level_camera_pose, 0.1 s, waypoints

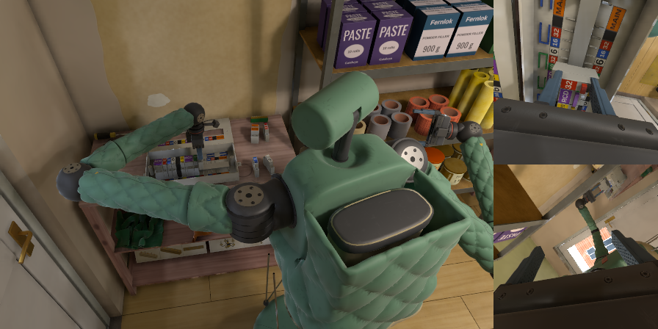R 615 867 1057, -99 -5 13, -10 92 -37, 110. L -224 1040 1114, 0 100 0, 15 0 -99, 44. Base. Camera 1139, -2 71 71, 100 2 0
R654717514401495513490592463110 L444760529500600500515500401044 B500500500

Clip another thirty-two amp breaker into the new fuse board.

L444765528500600500515500401032
